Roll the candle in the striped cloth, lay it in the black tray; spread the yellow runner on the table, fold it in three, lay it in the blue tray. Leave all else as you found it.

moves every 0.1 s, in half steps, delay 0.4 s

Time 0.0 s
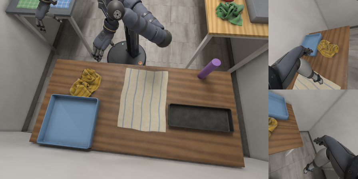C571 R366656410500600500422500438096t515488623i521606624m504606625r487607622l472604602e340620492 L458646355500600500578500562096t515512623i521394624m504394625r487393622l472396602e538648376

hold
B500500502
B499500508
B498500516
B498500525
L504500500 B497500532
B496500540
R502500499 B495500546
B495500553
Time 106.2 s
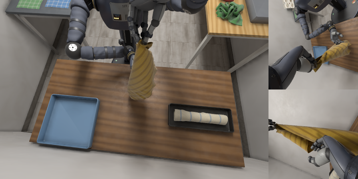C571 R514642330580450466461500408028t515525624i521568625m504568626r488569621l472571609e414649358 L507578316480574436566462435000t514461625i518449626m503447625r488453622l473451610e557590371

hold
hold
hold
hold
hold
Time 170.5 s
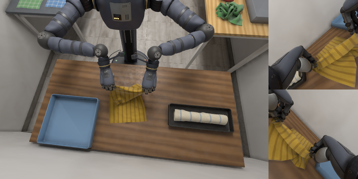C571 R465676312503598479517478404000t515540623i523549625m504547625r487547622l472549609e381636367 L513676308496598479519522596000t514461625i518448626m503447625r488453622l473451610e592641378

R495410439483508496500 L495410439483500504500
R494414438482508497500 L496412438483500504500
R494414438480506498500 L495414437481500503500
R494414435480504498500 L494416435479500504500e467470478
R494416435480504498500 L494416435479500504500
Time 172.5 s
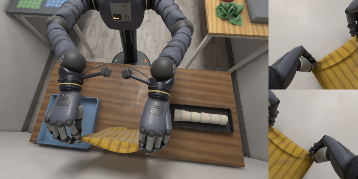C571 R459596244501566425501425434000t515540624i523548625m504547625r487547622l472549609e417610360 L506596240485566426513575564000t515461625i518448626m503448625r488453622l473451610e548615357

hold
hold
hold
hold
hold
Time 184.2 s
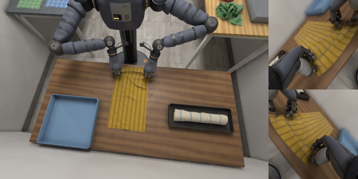C571 R468711360500600500525500403022t516532622i521566625m504572625r487569621l472571609e382655369 L519710355500600500542500591026t516470622i521430624m504428624r488429622l472427609e606649400

R498498426500516500500 L496498431500482500500
R498498444500512500500 L498498449500486500500
R499498465500506500500 L498500468500490500500
R499498484 L499500484
R500500496
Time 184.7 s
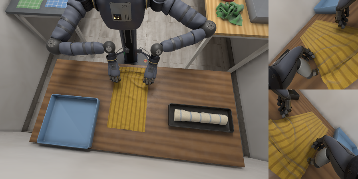C571 R467707341500600501512501401041t515519624i521575625m504575625r487576621l472577609e384652367 L518707337500600501527499596042t515482624i521425625m504425625r488424622l473422609e600650389

hold
hold
hold
hold
hold
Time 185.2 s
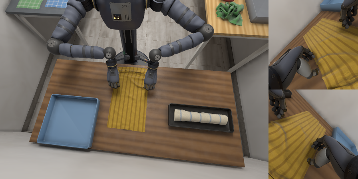C571 R467707334500600501508501400041t515519624i521575625m504575625r487576621l472577609e384651367 L518707331500600501521499598042t515482624i521425625m504425625r488424622l473422609e598650387

L501502502
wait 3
B505500500
B517500500
B530500500
B537500500
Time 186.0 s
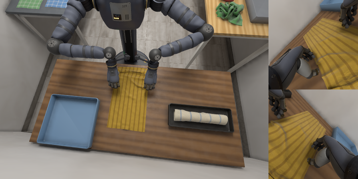C571 R467707334500600501508501400041t515519624i521575625m504575625r487576621l472577609e384651367 L518707331500600501521499598042t515482624i521425625m504425625r488424622l473422609e598650387

B532500500
B517500500
hold
hold
hold
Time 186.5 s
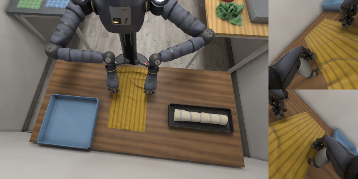C571 R467707321500600501508501400041t515519624i521575625m504575625r487576621l472577609e384651353 L518707318500600501521499598042t515482624i521425625m504425625r488424622l473422609e598650373

hold
hold
hold
hold
hold
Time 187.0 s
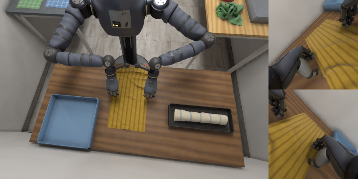C571 R467706321500600500508500400041t515519624i521575625m504575625r487576621l472577609e384651352 L518706318500600500521500598042t515482624i521425625m504425625r488424622l473422609e598650372

hold
R502500492i500499500m500499500r500499500 L498500501500504500500t500503500i500497500m500497500r500497500l500498500
R501500483497500499500 L495500508500510500500t500511500i500489500m500489500r500489500l500489500
R503494475493498500500t500501500 L493496519500518500500t500519500i500481500m500482500r500484500l500484498
R506492468490498499500 L489492528500526500500t500520500i500480500m500481500r500482500l500484496
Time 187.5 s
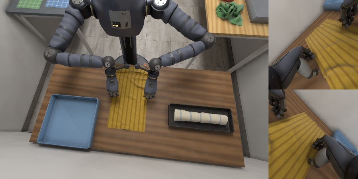C571 R467707320500600501508501400041t515519624i521575625m504575625r487576621l472577609e384651352 L518707317500600501521499598042t515482624i521425625m504425625r488424622l473422609e598650372

R509490459490498499500 L487490532500532500500m500487500r500486499l500490497
R508492452490498499500 L487490535500536500500
R508490450489498498500 L487490535500536500500l500498499
R508490450487498499500 L486490537500536500500r500499500
R508490450487498499500 L486490537500536500500
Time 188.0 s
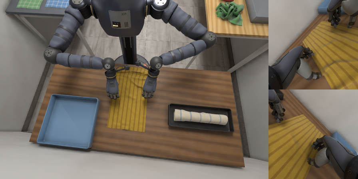C571 R468706313500600496509496400040t515519624i521574625m504574625r487575621l472577609e385650351 L516706321500600501536499593083t515502624i521403625m504405626r487405622l472404606e600649375

R509490451487498499500 L486490537500536500500
R509492451487498499500 L485492536501536502500l500501501
R509494451489498498500 L483494537501536502500
R511496450489498498500 L483498540498536501500l499500500e505486504
R513500449489498498500 L482502542497536499500l500499500e503488501
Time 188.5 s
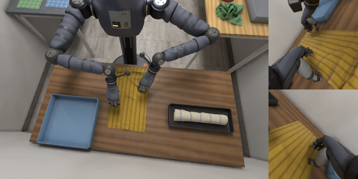C571 R470703299502599486511485402039t515520624i521574625m504574625r487575621l472577609e388649349 L512703331501600500565500576090t515506624i521401625m504401626r487400621l472401605e603646378

R515506450489496498500 L480508543497536499500e499500498
R517510452490496499500 L477514546498538501500
R518510450487496499500 L477516546498538501500
R518510450487496499500 L477516546497536499500
R518510450489494498500 L476516548497536499500
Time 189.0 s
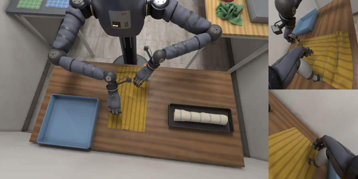C571 R473702285504597476513475404039t515520624i521574625m504574625r487575621l472577609e393650348 L507703341500600499587500549090t515506624i521401625m504401626r487400621l472401605e604644379

R518510450489494498500 L476514548497536499500
R518512450489496498500 L475514547497536499500
R518512450489496498500 L477516546497536499500
R516508454489496498500 L479514542498532501500
R513508461492496498500 L481512538498528501500
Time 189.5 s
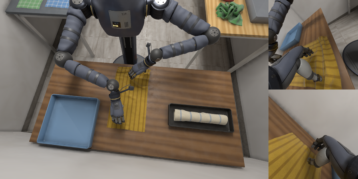C571 R479705271506594466517466408039t515520624i521574625m504574625r487575621l472577609e401653346 L501707354499600496599501516090t515506624i521401625m504401626r487400621l472400605e601647376

R511506472494498499500e526494496 L487508527497520499500
R508504483494498499500e519482493 L492506517498514501500
R504500491e510492496 L495504508
Re502498499
hold
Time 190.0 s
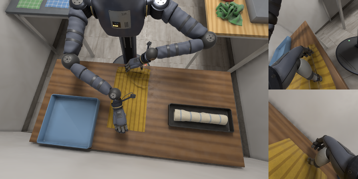C571 R483708258509591459520458411039t515520624i521574625m504574625r487575621l472577609e410655345 L495711365498600494599501486090t515506624i521401625m504401626r487400621l472400605e597650371

hold
hold
hold
R501508502e504498500 L501506502
R501516502e510488496 L501516502
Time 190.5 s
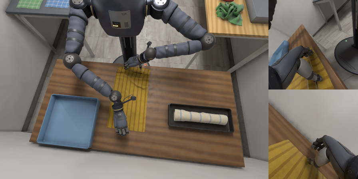C571 R484708256510590457520456412039t515520624i521574625m504574625r487575621l472577609e411654344 L495711366497600493598502482090t515506624i521401625m504401626r487400621l472400605e597650371

R501526502e517478494 L499526503
R499530498e522476493 L499530503
R499522498e520480494 L500524500
R498512497e514490496 L500516500
R497506488t500499500 L501508502501500497500m500499500
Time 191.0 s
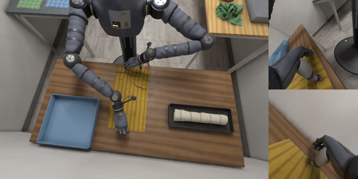C571 R484711257510590457520456412039t515520624i521574625m504574625r487575621l472577609e413651343 L495714367497600493598502482090t515506624i521401625m504401626r487400621l472400605e597651371

R498506478 L501508502
R498506471t500498500 L501508502t501499501
R498506471t500497500 L502508503
R498504471 L503508505t502499501m501498500
R495504470t500496501 L503508505
